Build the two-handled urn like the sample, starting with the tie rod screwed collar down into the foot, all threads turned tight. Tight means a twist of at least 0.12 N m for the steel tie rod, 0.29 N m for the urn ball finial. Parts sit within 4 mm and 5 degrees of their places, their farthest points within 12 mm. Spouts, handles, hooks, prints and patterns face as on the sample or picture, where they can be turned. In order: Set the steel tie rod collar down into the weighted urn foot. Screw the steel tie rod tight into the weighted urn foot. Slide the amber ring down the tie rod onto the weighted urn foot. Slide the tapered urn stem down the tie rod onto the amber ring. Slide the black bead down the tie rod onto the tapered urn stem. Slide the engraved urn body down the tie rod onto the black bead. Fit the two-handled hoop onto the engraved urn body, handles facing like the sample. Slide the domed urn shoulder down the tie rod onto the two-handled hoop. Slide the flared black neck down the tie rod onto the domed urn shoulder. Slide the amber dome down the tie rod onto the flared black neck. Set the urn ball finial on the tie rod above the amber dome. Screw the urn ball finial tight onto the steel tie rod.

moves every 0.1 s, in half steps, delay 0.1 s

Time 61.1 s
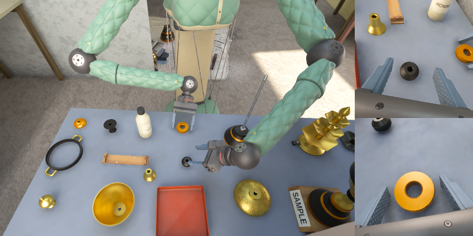C551 R505695389485565425402500519081e392631442 L515674342429562533543500590065e639605412

R503496501498500501460
R503498501498500501490e505496490
R501498502500500500490e503496491
R501498502500500500490
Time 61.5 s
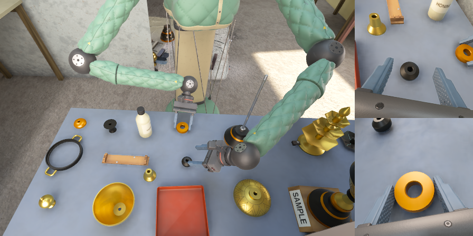C551 R505695389486564425402500519062e392630442 L515674342429562533543500590065e639605412

hold
hold
hold
hold
R504476499
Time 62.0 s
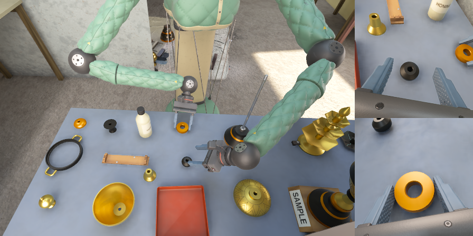C551 R505695389486564425402500519062e392630441 L515674342429562533543500590065e639605412

R508452493500498500500
R516428480500490500500
R524412471500482500500
R530400465500476500500
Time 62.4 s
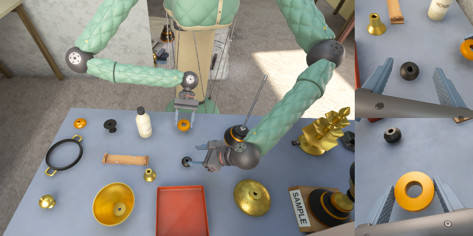C551 R508684385490565424401500514062e391627439 L515674342429562533543500590065e639605412

R536398463500474500500
R541400463498476501500e501446458
R541400463498478501500
R542400463500478500500
